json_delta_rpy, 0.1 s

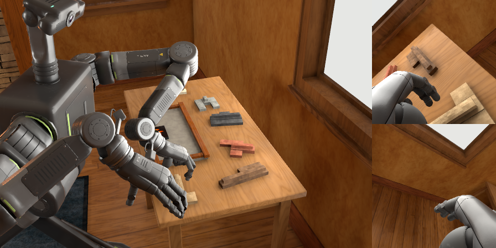R 409 -298 296, 0 0 -100, 100 0 0, 96, tips 15 -12 123, 21 106 124, 4 106 125, -13 107 122, -28 104 102. L 384 61 67, 0 1 -100, -94 -34 0, 42, tips 15 -18 124, 24 -75 125, 6 -75 125, -10 -40 66, -21 -39 60. Base. Camera 602 -919 910, -15 83 -54, 99 15 -4

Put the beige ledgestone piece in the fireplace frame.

{"left": {"position": {"x": -0.2, "y": 0.2, "z": -0.5}}}
